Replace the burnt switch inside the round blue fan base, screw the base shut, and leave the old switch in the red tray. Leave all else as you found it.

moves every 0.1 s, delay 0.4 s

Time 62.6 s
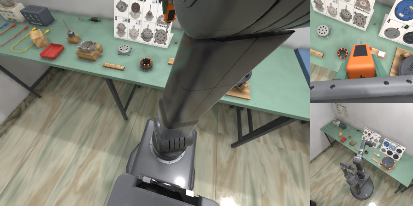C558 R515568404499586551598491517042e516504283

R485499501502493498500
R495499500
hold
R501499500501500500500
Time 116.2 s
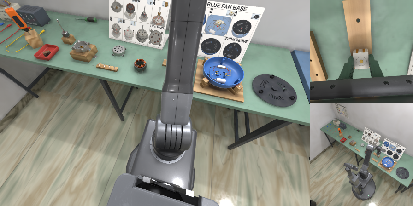C558 R544648413500600500529500596031e521523352

R501457499
R510457495
R524464488
R536477481
R544490478
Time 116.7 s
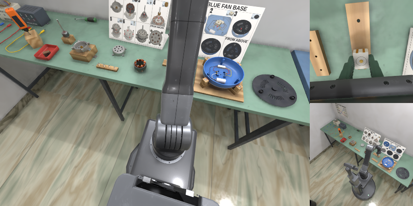C558 R544640413500600500529500596031e520520347

R548498476
R549500475
R548500474
R548500474
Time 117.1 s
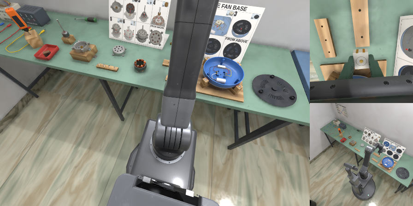C558 R553625408500600500528500596031e523514337

R548500475
R547501475
R539507479
R526517486
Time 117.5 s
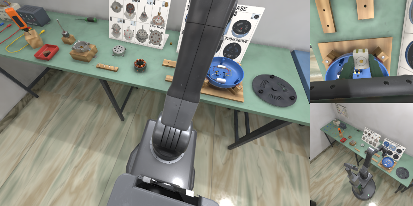C558 R573625397500600500529500596031e531514333

R514523493
R505523497
R500517498
hold
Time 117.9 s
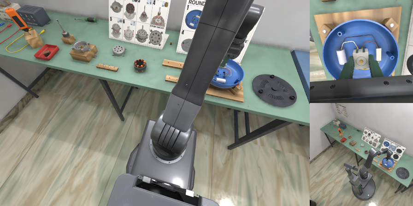C558 R593626387499600500529500596031e540515332

hold
R499499500
hold
R499501499
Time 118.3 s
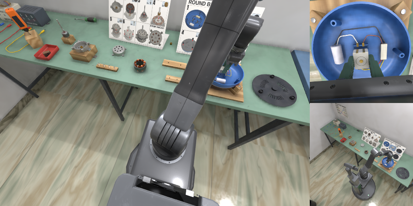C558 R597636385500600500528500596031e544518336

R499502499
R499503499500501500500
R499504500
R499504500
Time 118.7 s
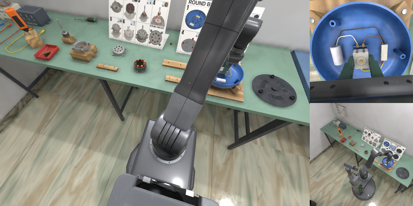C558 R597636385500600500529500596031e544518336

R499504499
R499504499
R500504499
R500504499
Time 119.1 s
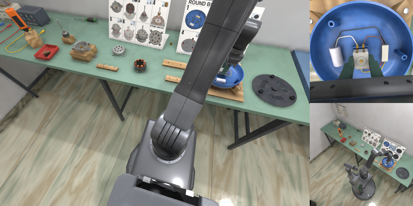C558 R596638385500600500529500596031e545519337

R499504499
R499504499
R499504499
R499503499
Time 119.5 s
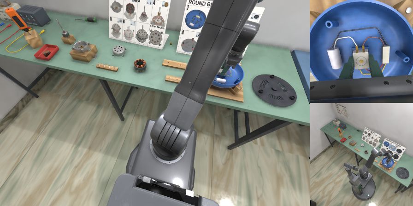C558 R597640385500600500529500596031e546520338

hold
hold
R499501500
R499499500
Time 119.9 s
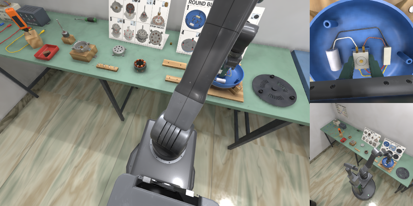C558 R597641385500600500529500596031e546520339

hold
R499498499
hold
hold
R499498500500500500517
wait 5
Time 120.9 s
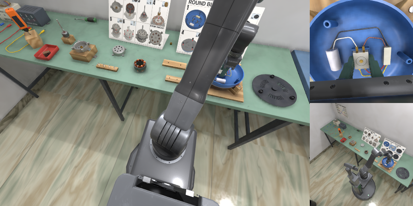C558 R596641385500600500529500596031e546520339

R499493499
R499481499
R503470498
R510464496
R522468493
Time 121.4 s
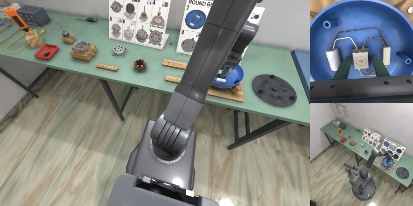C558 R596641385500600500529500596048e546520339

R535480490
R545492487
R549498486
R549499485
